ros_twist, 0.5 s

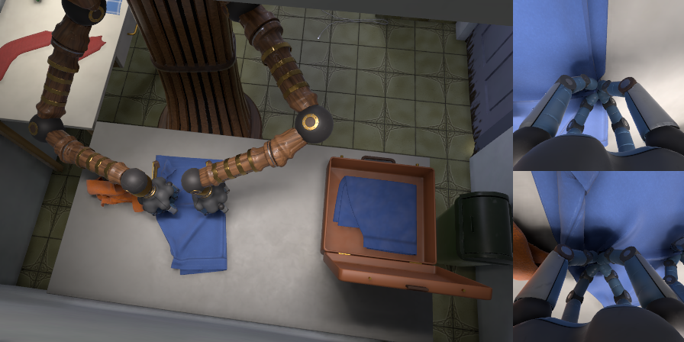R 590 -57 24, 1 17 -98, 72 69 13, 5, tips 0 -14 174, 9 -1 171, 0 11 172, -11 2 172. L 592 132 22, 0 17 -98, -70 70 12, 4, tips 0 11 177, 16 0 177, -3 -13 175, -8 0 175. Base. Camera 980 304 1477, -34 -2 -94, 1 100 -2

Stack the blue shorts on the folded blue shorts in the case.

right_twist: {linear: {x: -0.001, y: 0.029, z: 0.005}, angular: {x: 0.00, y: 0.00, z: 0.00}}
right_gripper: {position: 0.000}
right_thumb: {thumb_x: 0.000, thumb_y: 0.000, thumb_z: 0.000}
right_index: {index_x: 0.000, index_y: 0.000, index_z: 0.000}
right_middle: {middle_x: 0.000, middle_y: 0.000, middle_z: 0.000}
right_ring: {ring_x: 0.000, ring_y: 0.000, ring_z: 0.000}
left_twist: {linear: {x: 0.000, y: 0.000, z: 0.000}, angular: {x: 0.00, y: 0.00, z: 0.00}}
left_gripper: {position: 0.000}
left_thumb: {thumb_x: 0.000, thumb_y: 0.000, thumb_z: 0.000}
left_index: {index_x: 0.000, index_y: 0.000, index_z: 0.000}
left_middle: {middle_x: 0.000, middle_y: 0.000, middle_z: 0.000}
left_ring: {ring_x: 0.000, ring_y: 0.000, ring_z: 0.000}
cmd_vel: {linear: {x: 0.000, y: 0.000}, angular: {z: 0.000}}
